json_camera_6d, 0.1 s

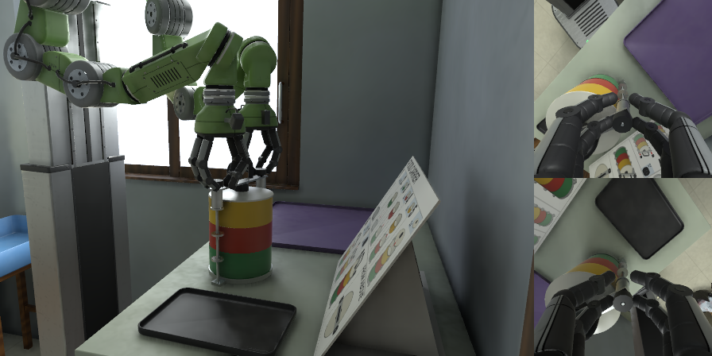R -92 8 809, -1 98 19, -86 8 -50, 18, tips 19 -17 146, 18 17 146, -18 20 147, -18 -20 147. L -24 -26 980, 0 98 19, 86 -9 50, 13, tips 18 15 146, 18 -15 146, -18 -20 148, -18 19 147. Base. Camera 384, 1 -98 -19
{"right": {"position": [-0.092, 0.008, 0.809], "rotation": [0.504, 0.172, -0.846, -0.863, 0.084, -0.498], "gripper": 0.018, "thumb": [0.019, -0.017, 0.146], "index": [0.018, 0.017, 0.146], "middle": [-0.018, 0.020, 0.147], "ring": [-0.018, -0.020, 0.147]}, "left": {"position": [-0.024, -0.026, 0.980], "rotation": [-0.506, -0.165, 0.847, 0.863, -0.091, 0.497], "gripper": 0.013, "thumb": [0.018, 0.015, 0.146], "index": [0.018, -0.015, 0.146], "middle": [-0.018, -0.020, 0.148], "ring": [-0.018, 0.019, 0.147]}, "base": [0.000, 0.000, 0.000]}

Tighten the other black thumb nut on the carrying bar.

{"right": {"position": [-0.094, 0.007, 0.808], "rotation": [0.355, 0.177, -0.918, -0.935, 0.058, -0.350], "gripper": 0.006, "thumb": [0.019, -0.012, 0.143], "index": [0.018, 0.008, 0.142], "middle": [-0.018, 0.008, 0.142], "ring": [-0.018, -0.007, 0.141]}, "left": {"position": [-0.021, -0.025, 0.981], "rotation": [-0.356, -0.178, 0.917, 0.934, -0.062, 0.351], "gripper": 0.006, "thumb": [0.018, 0.012, 0.143], "index": [0.018, -0.008, 0.142], "middle": [-0.018, -0.008, 0.142], "ring": [-0.018, 0.008, 0.142]}, "base": [0.000, 0.000, 0.000]}
